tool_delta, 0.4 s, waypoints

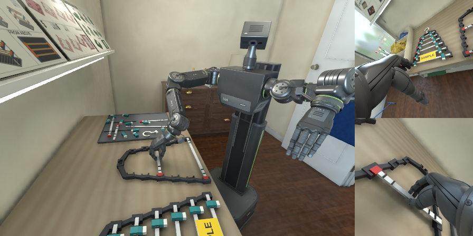R -75 496 611, -2 100 -1, -98 -2 -21, 9, tips 13 27 105, 20 49 106, 5 49 105, -8 34 53, -18 33 48. L 350 254 379, 0 100 0, 78 0 63, 81, tips 13 10 103, 18 -89 104, 3 -90 105, -11 -90 102, -24 -88 86. Base. Camera 523, 2 42 91, 100 -4 0

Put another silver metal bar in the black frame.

R499500502500502500502t500499500i500502500m500501500r500500500l500500500 B500500500
